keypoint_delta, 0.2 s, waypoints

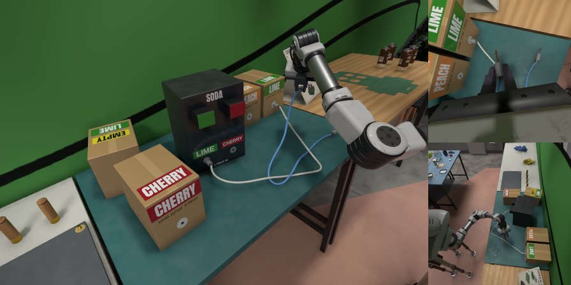R 300 352 866, 18 85 50, 92 4 -39, 17. Camera 559, -5 55 83, 100 9 0

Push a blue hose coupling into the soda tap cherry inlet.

R485448472498500498468500515
